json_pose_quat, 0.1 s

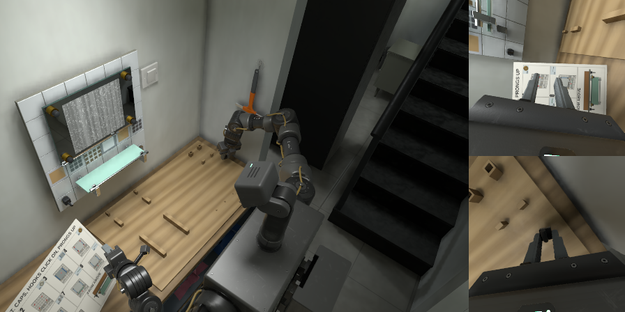R 537 -606 68, 20 -12 -97, -51 -86 0, 21. L 515 165 225, 87 -23 -42, -43 4 -90, 30. Base. Camera -57 506 1315, 31 -64 -70, -84 -54 12
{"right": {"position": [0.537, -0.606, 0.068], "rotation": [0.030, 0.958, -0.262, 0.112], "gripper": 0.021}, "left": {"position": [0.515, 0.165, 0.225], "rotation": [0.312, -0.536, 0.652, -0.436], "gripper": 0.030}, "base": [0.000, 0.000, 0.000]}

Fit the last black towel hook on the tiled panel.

{"right": {"position": [0.537, -0.586, 0.105], "rotation": [0.025, 0.957, -0.249, 0.146], "gripper": 0.012}, "left": {"position": [0.515, 0.166, 0.225]}}
